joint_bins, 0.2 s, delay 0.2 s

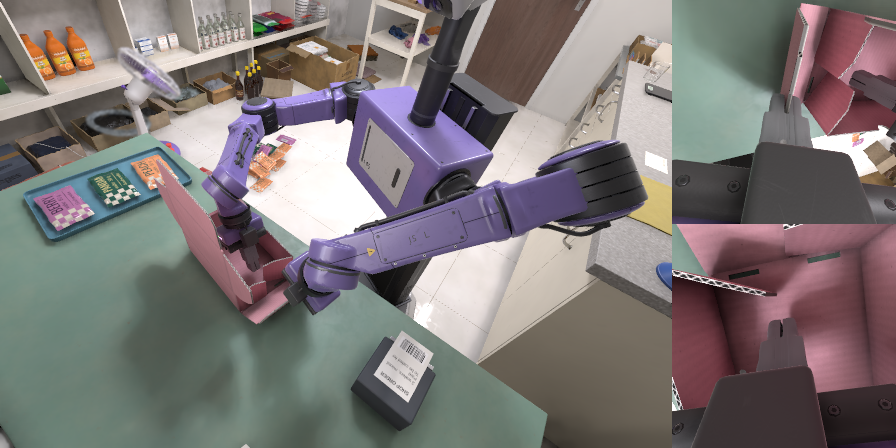R joints 79 18 101 84 -58 -95 -14, 500 58 841, -10 37 -93, 96 28 0, 0. L joints 166 31 8 118 -3 -53 42, 458 218 931, 10 -33 -94, 27 -90 35, 2. Torso joints 635. Base. Camera 598 493 1502, -39 -54 -74, -88 46 14

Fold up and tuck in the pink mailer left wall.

130 132 120 126 125 124 124 14 128 128 128 128 128 128 128 0 128 128 128 128
